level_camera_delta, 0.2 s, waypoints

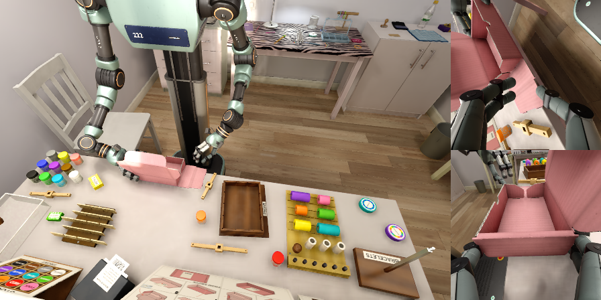R -373 792 613, 89 44 -15, -17 0 -99, 115, tips 0 -67 146, 12 65 147, -12 65 147. L -107 771 637, -62 67 -41, 57 74 36, 30, tips 0 24 146, 12 -23 147, -12 -23 147. Base. Camera 817, 1 74 67, 100 -1 0

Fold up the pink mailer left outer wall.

R500500500500500500485t500523503i500481503m500483503 L497528496500500500501t500500500i500500500m500500500 B500500500
